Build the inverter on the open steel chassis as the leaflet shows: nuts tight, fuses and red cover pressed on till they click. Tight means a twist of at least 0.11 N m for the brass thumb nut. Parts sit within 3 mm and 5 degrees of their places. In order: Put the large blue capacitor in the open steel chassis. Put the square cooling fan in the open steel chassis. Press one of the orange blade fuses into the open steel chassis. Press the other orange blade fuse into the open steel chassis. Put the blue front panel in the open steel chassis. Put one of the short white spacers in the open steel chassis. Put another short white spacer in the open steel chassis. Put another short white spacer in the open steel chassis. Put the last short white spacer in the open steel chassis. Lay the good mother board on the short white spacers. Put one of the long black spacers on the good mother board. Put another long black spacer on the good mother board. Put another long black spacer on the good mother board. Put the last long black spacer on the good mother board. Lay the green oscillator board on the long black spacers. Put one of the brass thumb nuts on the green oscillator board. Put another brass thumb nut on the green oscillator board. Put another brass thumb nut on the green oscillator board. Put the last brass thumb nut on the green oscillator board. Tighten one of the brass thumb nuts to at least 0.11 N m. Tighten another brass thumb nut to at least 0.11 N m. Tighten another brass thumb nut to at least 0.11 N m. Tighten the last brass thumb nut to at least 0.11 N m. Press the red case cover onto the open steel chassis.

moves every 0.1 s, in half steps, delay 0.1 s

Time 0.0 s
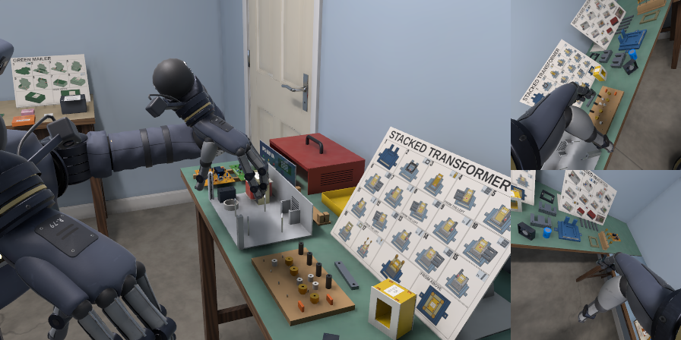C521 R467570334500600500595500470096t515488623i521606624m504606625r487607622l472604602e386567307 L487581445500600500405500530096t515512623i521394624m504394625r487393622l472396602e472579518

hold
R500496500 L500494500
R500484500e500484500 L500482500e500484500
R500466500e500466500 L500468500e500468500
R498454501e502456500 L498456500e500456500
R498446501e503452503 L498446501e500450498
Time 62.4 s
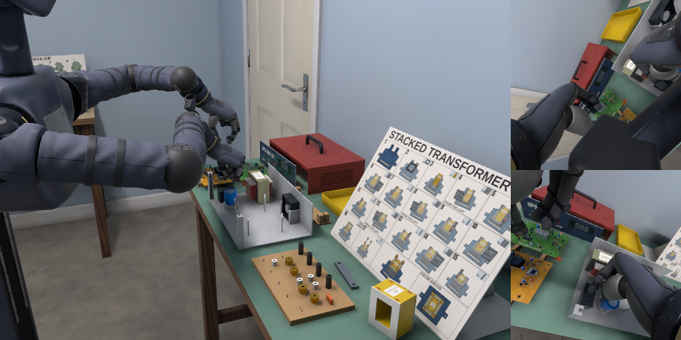C521 R480621553498597524598498520000t511558615i521530614m506546563r490543556l478542551e462574455 L474601584498596529400500492017t515469624i524437626m506438625r490460566l479461560e397562628

Rt504482509i496520511m500497511r500497511l501497508
Rt504480509i497521512
Rt504483508m500498510
Rt505490504r500500502l500500502 Lt500499500
Rt505492504 Lt514494500i501487501m500494502r500500501
Rt505493503i500508503 Lt538478492i503460498m501478505r500502514l500501506
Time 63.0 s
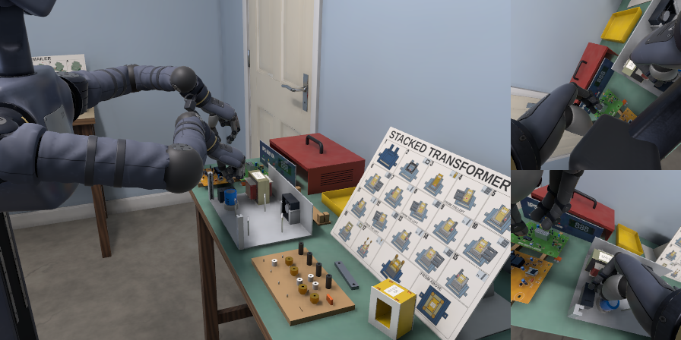C521 R480621553497597524598498520000t508548621i519542622m506543574r490540566l479539559e462575455 L474601584498596529400500492017t515469624i524437626m506438625r490460566l479461560e397562628

Rt506495502i501505502m500500499 Lt548461477i503441487m500438497r496476546l496494528
Rt505492502i500509503 Lt534448462i502438472m499428484r493425547l487461543
Rt504493502i500508503 Lt503447457i500464479m498440474r493396511l478425522
Rt505506497i503495497m500500499r500500498l500500499 Lt490465471i499484487l485426495
Rt506515493i505485492m500500497r500500497l501500497 Lt492486489i500494494m499493494r500476487l495466490
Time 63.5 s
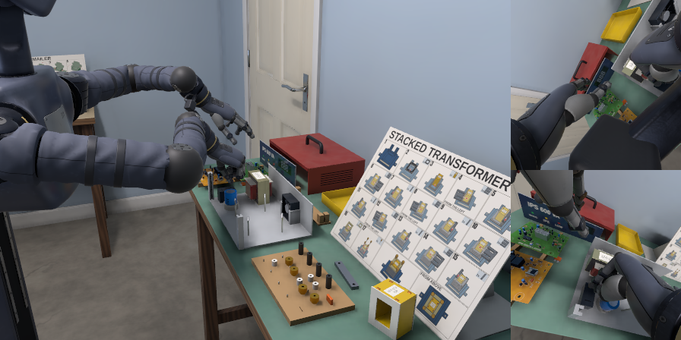C521 R480621553497597524598498520000t509546621i519544623m506543574r490540566l479539559e462575455 L474601584498596529400500492036t569413587i527364604m506360615r483389619l463423605e397562628

Rt506520489i504482489m500500497r500500497 Lt497500501i501500500m499507506r500499499l500491493
Rt506525484i506478484m500500497r500500497l501501497 Lt496508511i502508507m500554521r501528516l501507505
Ri509479483m500500497r500500497l501501497 Lt489514515i502522517m500597496r505578508l508540512
Rt507520488i508485488m500500497r500500497 Lt479519515i501526517m501592454r507596467l517574491
Rt507517489i507490492m500500497r500500497l500500498 Lt480515508m502550441r505566443l517565461
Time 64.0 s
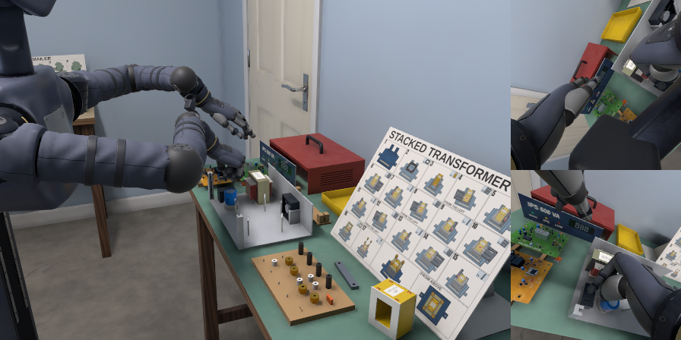C521 R480621553497597524598498520000t509556616i521530615m506545570r490540562l479540555e462575455 L474601584498596529400500492001t554406586i528370609m503411626r485398620l462398600e397562628

Rt506516489i506492493m500500497r500501497l500500498 Lt487508503i500510505r502520450l516531455
Ri507492493m500500497l500500498 Lt494502499i500504502l505504472
Rt505512491i507493494m500500497r500501498l500501498 Lt498502500m500499494l500500491
Rt501510493i506497497m500500498l500501499 L500498498r500500498l500500497
Rt499501499i502506504m500498500r500500501l500500501 L502482500l500500498
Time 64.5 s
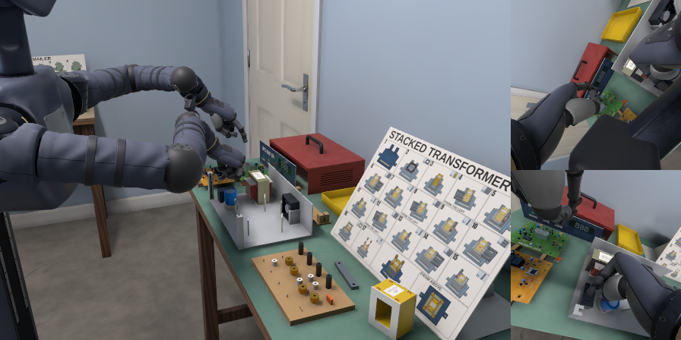C521 R480621553497597524598498520000t511561612i522526611m506548568r490541558l479540552e462575455 L474601584498596529400500492000t533420593i529390621m505460567r490463560l478463557e397562628

R499498496t499483507i501527514m500497502l500499503 L504462501r500500499
R503494478t497469511i499539516m501496505r500499506l500499507 L509446504
R509488453t498469509i500536512l500499506 L517440508
R517474422502494499500i502520505m500498504e516482417 L524460512500498502500
R521460402506488493500t502492502i500506501r500500502e515474388 L528488511500496500500
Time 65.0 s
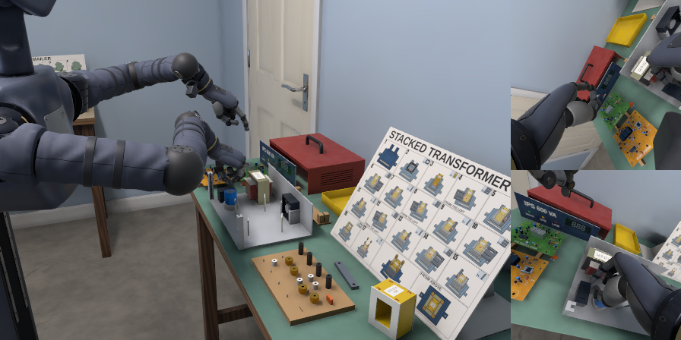C521 R481620548498597524598498520003t508535621i521561626m506544573r491540562l478539558e463574450 L476590585498596529400501492000t533422594i529390621m505459564r490463559l478463555e400559628

R521444412512474484500t504499502i499500500m500500501r500500502l501500501 L518516500499486498500
R518430432518460478500t504501501i498498499 L505538489497474497500
R515422444520454476500t503502501i498498499r500500502 L496554481495462495500
R515422448521452474500i498498499 L494568474494454492500
R517424448523452473500t502502501e468468394 L493574470494450492500e547528474
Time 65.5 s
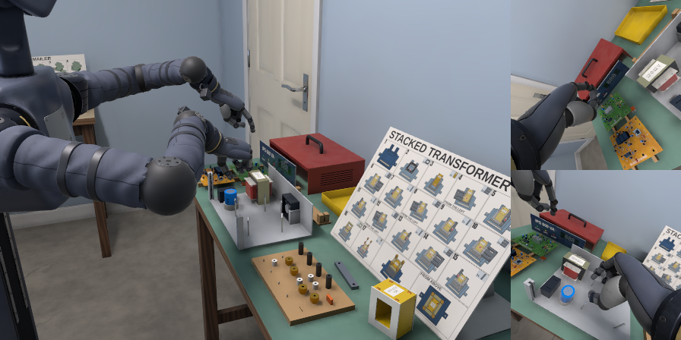C521 R486604527505593536587479545011t512528623i519565626m506544575r491540565l479539560e463568417 L480596584495597525404502473000t533422594i529390621m505459564r490463559l478463555e406562625

R517428448523454475500i499499500 L493574470493448494500e547528474
R515436456517460479500i498499500 L492562473493456494500
R512450468514468483500t501501500 L493550480495466497500
R508456473514470485500e477424466 L494544484497470497500
R510462474511476488500t501501500i499499499e479424474 L495542486497474497500
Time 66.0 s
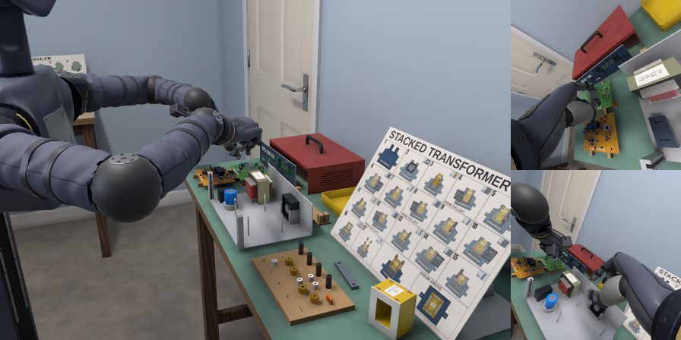C521 R490585516507584554556452567008t514530624i517563626m506544575r491540566l479539560e455557395 L478614576491598516424504435000t533422594i529390621m505459564r490463559l478463555e417570619

R514466477509484490500e485482478 L498538489497482497500
R508474483508484492500 L498538491498488500500
R506476485508484492500 L498538493498488500500
R506476485506484491500 L499538494499488498500
R504476484506484491500 L499538496
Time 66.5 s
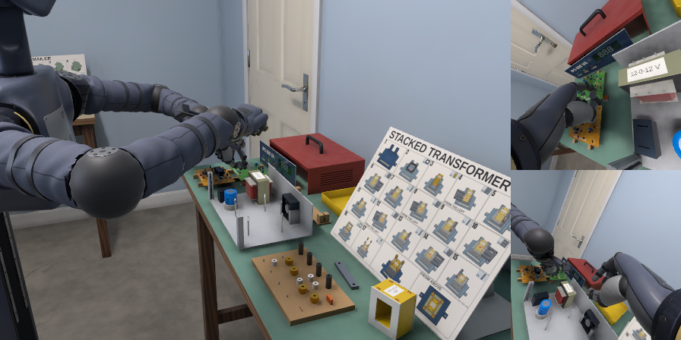C521 R493576510505578562538441571007t515531624i516562625m506544575r491540566l479539560e451556389 L477625573490599512437503423000t533422594i529390621m505459564r490463559l478463555e420577615

R504478484506486491500 L498538500500498500500
R502486490505490495500 L498526500
hold
L500502500
hold
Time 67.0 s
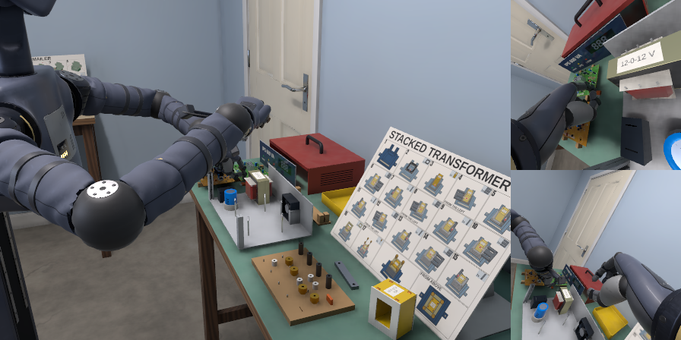C521 R493571507503575566527436572007t515531624i516562625m506544575r491540566l479539560e450566389 L476632573491599511439503421000t533422594i529390621m505459564r490463559l478463555e420580614

R500500500
L500498500
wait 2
L498506500
L498514500
L500516500
L500514500
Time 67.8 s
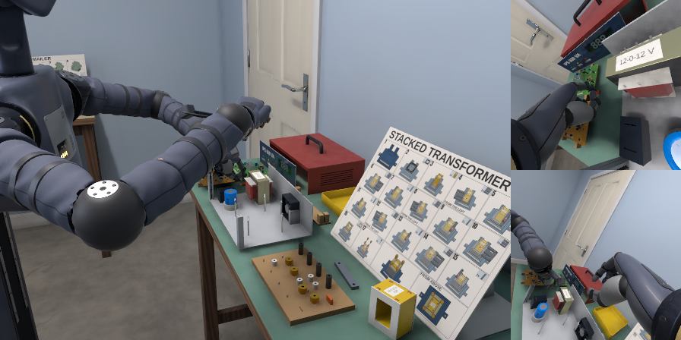C521 R493571507502575566527436572007t515531624i516562625m506544575r491540566l479539560e450566389 L476634573491599511439503421000t533422594i529390621m505459564r490463559l478463555e420581614

L500510500
L500506500
hold
L499502498
L497502497
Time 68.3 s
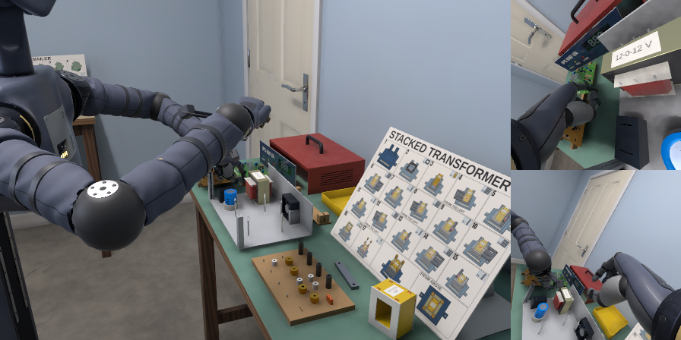C521 R493571507502575566527436572007t515531624i516562625m506544575r491540566l479539560e450566389 L476636573491599511439503421000t533422594i529390621m505459564r490463559l478463555e420582614

L495500495
L491500496500506500500
L489500495500512500500i500501501
L484500498500522500500
L479500501500530500500e472482524
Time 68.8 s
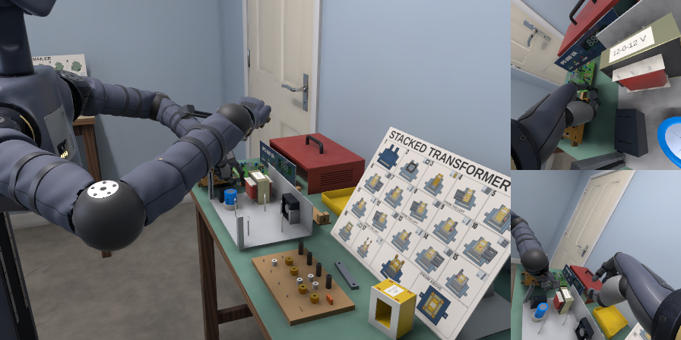C521 R493571507502575566527436572007t515531624i516562625m506544575r491540566l479539560e450566389 L475636572492599512436504424000t533422594i529389621m505459564r490463559l478463555e419582614

L477500503498532500500
L479500503498534501500
L481500504500536500500
L481502504500536500500
L483502504500536500500i501500500
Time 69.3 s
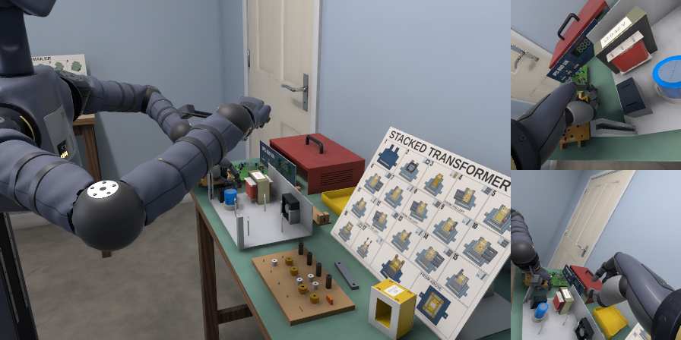C521 R493571507502575566527436572007t515531624i516562625m506544575r491540566l479539560e450566389 L469636572496599514415504447000t533422594i529389621m505459564r490463559l478463555e409577621

L484500506500536500500
L486500507500536502500
L486500507500536502500
L488500505498534500500i500501500
L491500504498532500500
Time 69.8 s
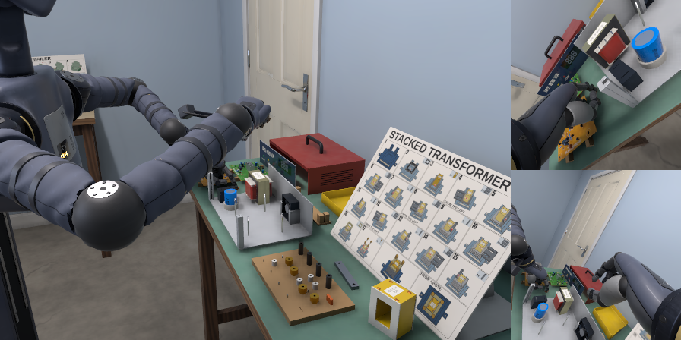C521 R493571507502575566527436572007t515531624i516562625m506544575r491540566l479539560e450566389 L465636574500599515402503479000t533422594i529389621m505459564r490463559l478463555e396572628

L493500504500530500500i500502500
L493500504500526500500i499502500
L495502503500516500500i499502500
Li500502500
hold
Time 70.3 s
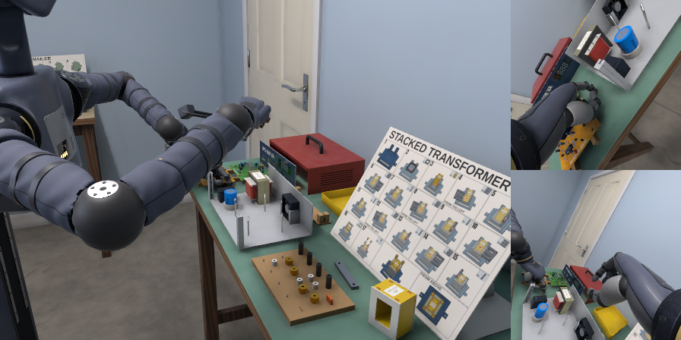C521 R493571507502575566527436572007t515531624i516562625m506544575r491540566l479539560e450566389 L463636575504599514400504504000t533422594i529391621m505459564r490463559l478463555e387568630

Li500501501
L500500500i500500501
Li500501501
L500500500500504502500
L500500502499514504500
L499498506501524504500i500500501
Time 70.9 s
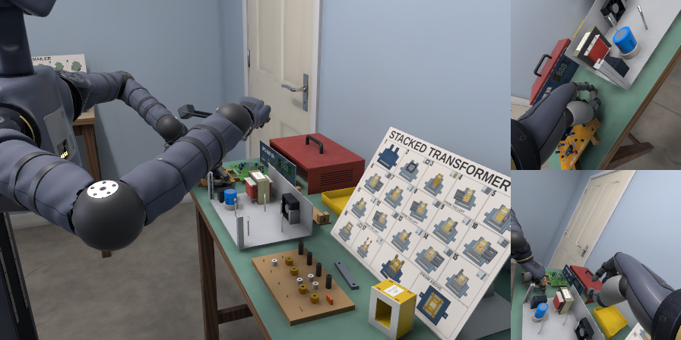C521 R493571507502575566527436572007t515531624i516562625m506544575r491540566l479539560e450566389 L463636575504599514400503507000t533422594i528391622m505459564r490463559l478463555e387568630

L500498508501532506500
L504498507501536506500i501501500
L509498506501536504500i501500500
L515500506501536504500
L519498507503536505500i501501500
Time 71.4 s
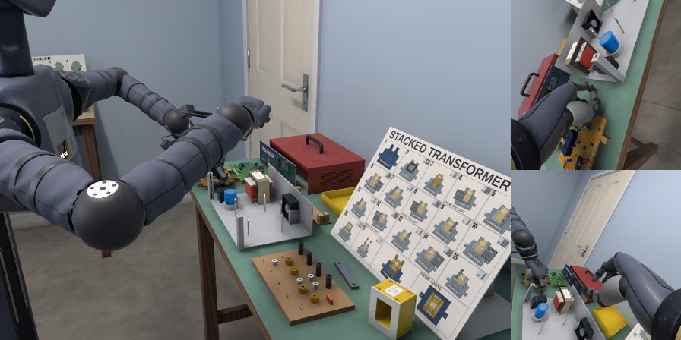C521 R493571507502575566527436572007t515531624i516562625m506544575r491540566l479539560e450566389 L465635577504599513407499538000t533422594i529390622m505459564r490463559l478463555e383565631

L521498507503536505500i501500499
L524498510503536505500
L526500510503538505500i500501500e525494498
L528500513501538502500i500501500
L526500512500536500500
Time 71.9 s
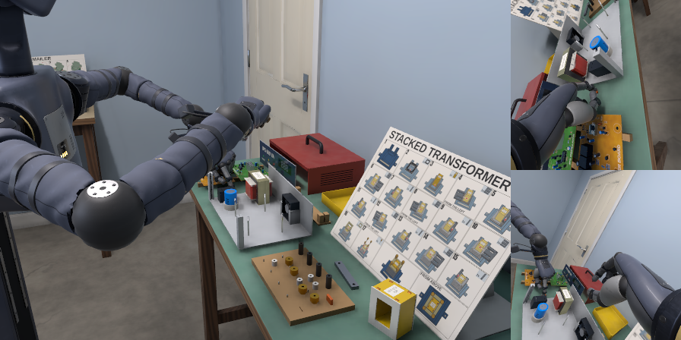C521 R493571507503575566527436572007t515531624i516562625m506544575r491540566l479539560e450566389 L471635579505599514426494567000t533422594i529390621m505459564r490463559l478463555e387564631

L524502512500534500500i499501501
L519500509500524500500i499502501
L509500504500512500500
Li499500500
hold
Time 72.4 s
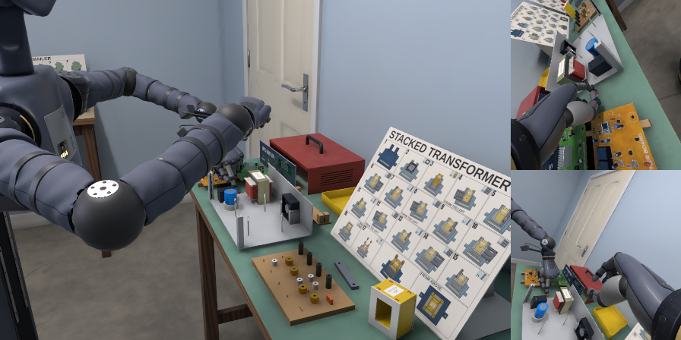C521 R493571507502575566527436572007t515531624i516562625m506544575r491540566l479539560e450566389 L476635581508599512442495582000t533422594i529392622m505459564r490463559l478463555e392565630

hold
Li501499500
hold
L500502500
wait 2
L500480500
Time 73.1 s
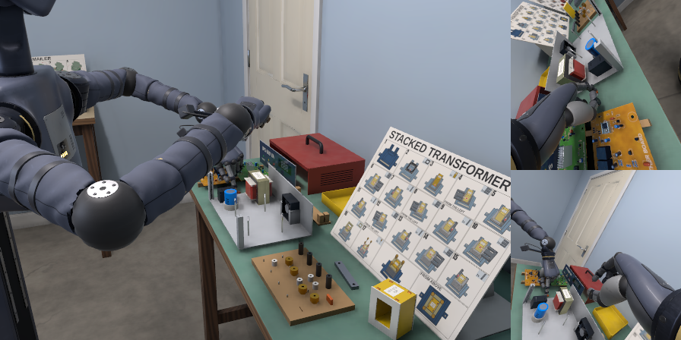C521 R493571507502575566527436572007t515531624i516562625m506544575r491540566l479539560e450566389 L476635581508599512442495582000t533422594i529390621m505459564r490463559l478463555e392565630

L500460500500496500500
L503460495498480500500
L507474489498464500500
L509486488496452499500
L510492486494446499500
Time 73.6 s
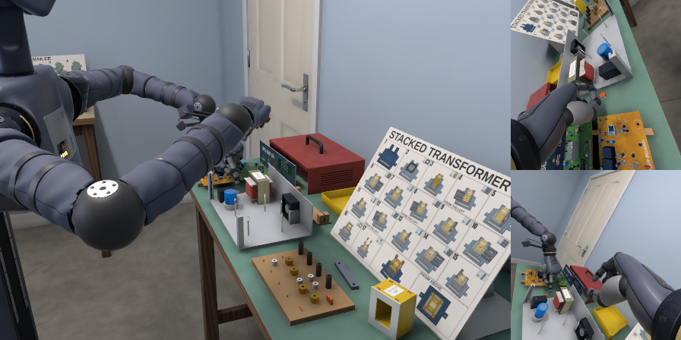C521 R493571507502575566527436572007t515531624i516562625m506544575r491540566l479539560e450566389 L477628580506599512431496572000t533422594i529390621m505459564r490463559l478463555e390563630

L510496484494444499500
L512496484494442499500
L512494484492442498500
L511494482492442498500
L510496484494442499500
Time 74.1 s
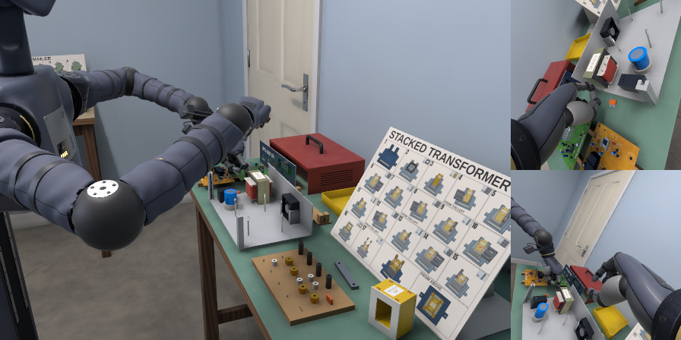C521 R493571507502575566527436572007t515531624i516562625m506544575r491540566l479539560e450566389 L479626576502600508404500528000t533422594i529390621m505459564r490463559l478463555e393565629

L510496484494442499500e545508486
L510496484494444499500
L510496484494444499500
L508498485494450501500
L507496487496458501500
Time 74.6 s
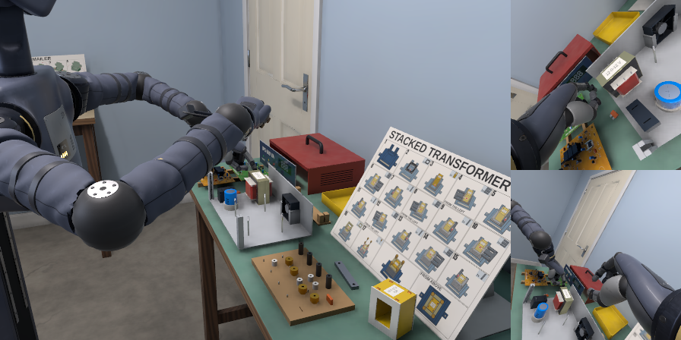C521 R493571507502575566527436572007t515531624i516562625m506544575r491540566l479539560e450566389 L482625572500600503404501474000t533422594i529390621m505459564r490463559l478463555e405568625

L504496491498468500500
L503498495498480500500
hold
L500500500500498500500
hold
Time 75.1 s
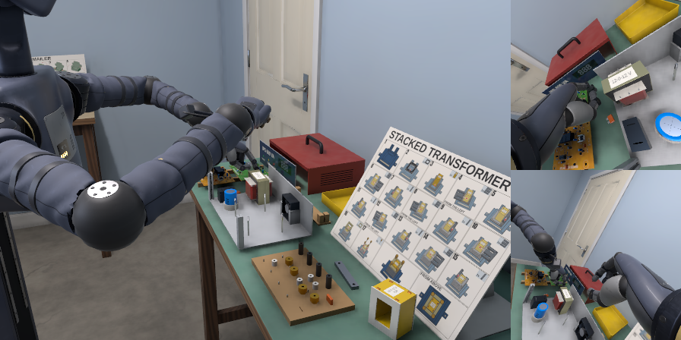C521 R493571507502575566527436572007t515531624i516562625m506544575r491540566l479539560e450566389 L483624569500600500413500450000t533422594i529390621m505459564r490463559l478463555e412570621

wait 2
Lt499507508i497500500m500500501
Lt496528524i493502502m500500503r500499501
Lt490562531i490503502m501498507r500500502l500499501
Lt487572521i491504502m501499507r500499505l501500502
Lt486561505i493503501m501499505l501499504
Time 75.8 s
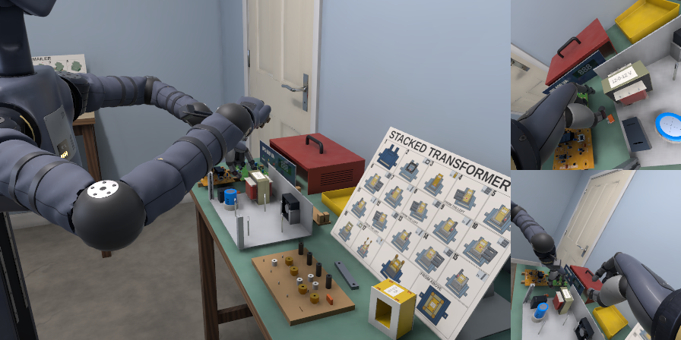C521 R493571507502575566527436572007t515531624i516562625m506544575r491540566l479539560e450566389 L483625569500600500414500450024t527464624i520392623m506459569r490462560l478462555e412571621

Lt490535496m500498504
Lr500499501
Lr500499501
Lt500502500r500499501l500499501
L500504500t501489501i500506501r500499502
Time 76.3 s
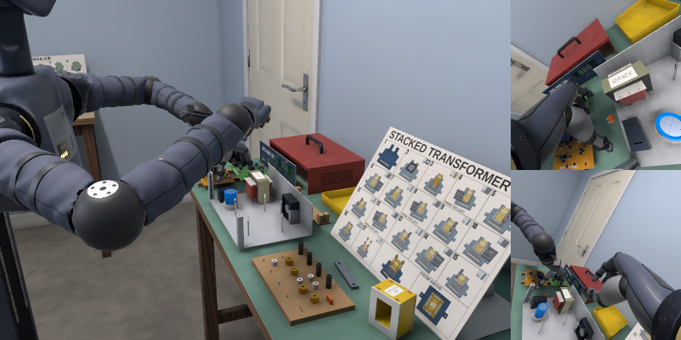C521 R493571507502575566527436572007t515531624i516562625m506544575r491540566l479539560e450566389 L483624569500600500414500450071t515512623i515395624m506456574r490461565l479461559e412571621

L500514500t501484500i500512501
L499528498t500487501i500512501
L499542498t500493500i500508498
L500546500t500498501i500509489e500512498
L500538500i500512482e503508497
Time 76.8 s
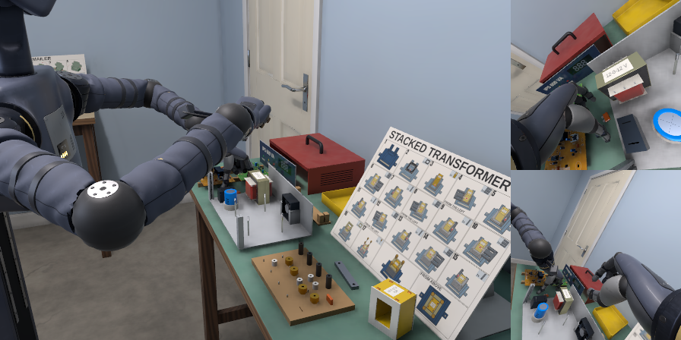C521 R493571507502575566527436572007t515531624i516562625m506544575r491540566l479539560e450566389 L483632569500600500413500450047t515495627i515411625m506456574r490460566l478461560e412573621

L500524500500500500500t500500497i501510485
L498512500t500495492i501509492
L500504500t500489484i501509498
Lt501489484i501505500
Lt501490489i501503500
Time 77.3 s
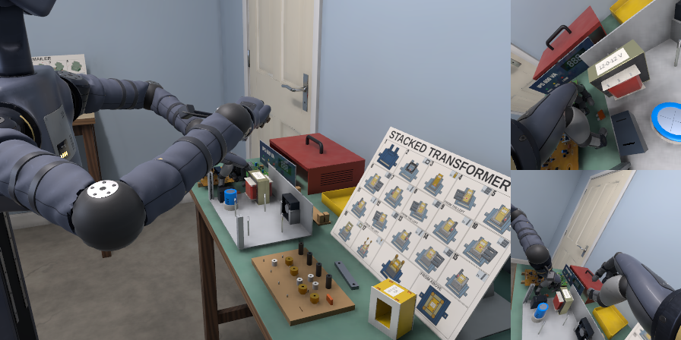C521 R493571507502575566527436572007t515531624i516562625m506544575r491540566l479539560e450566389 L483636569500600500414500450029t516487613i517429607m506456574r490460566l478461560e413574620

Lt501491496i500501500
Lt500497500i501505499r500500499
Lt500503500i500501500r500499500
Lt500498499r500499500
Lt500497499r500500501
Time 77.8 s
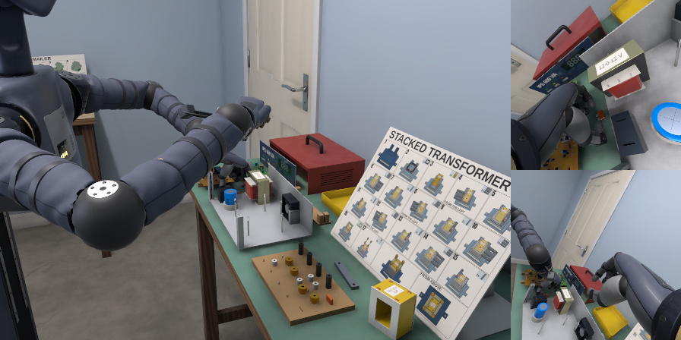C521 R493571507502575566527436572007t515531624i516562625m506544575r491540566l479539560e450566389 L483636569500600500413500450022t517481607i518432607m506456574r490460566l478461560e413574620

hold
Lt500496499i500504499r500500499
Lt500500501i499499500r500500499
Lt501499500i500499500
hold
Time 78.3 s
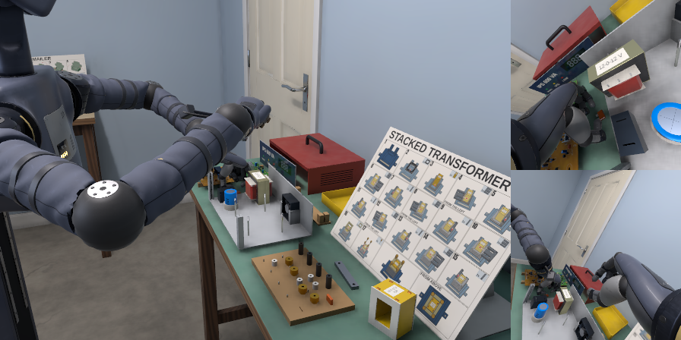C521 R493571507502575566527436572007t515531624i516562625m506544575r491540566l479539560e450566389 L483636569500600500413500450017t517476606i517432607m506456574r490460566l478461560e413574620

hold
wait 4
L499504498500498500500
L499510498500494500500
L499514498500494500500
L499516498502494500500
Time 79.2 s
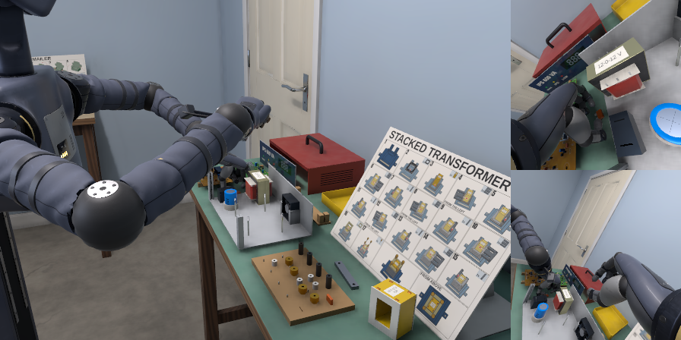C521 R493571507502575566527436572007t515531624i516562625m506544575r491540566l479539560e450566389 L483638569500600500415500448016t517475606i517431607m506456574r490460566l478461560e413575620

L499514498
L500510500
L500506500
hold
hold
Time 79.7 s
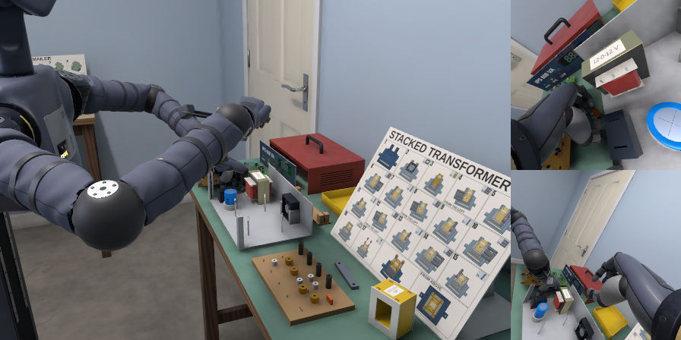C521 R493571507502575566527436572007t515531624i516562625m506544575r491540566l479539560e450566389 L483641569500600501416500446016t517475606i517431607m506456574r490460566l478461560e414577619

Lt500495501i500504501
hold
Lt500496500i500504500
Li501505500
Lt500499500i501505500
Lt500498500i500505500
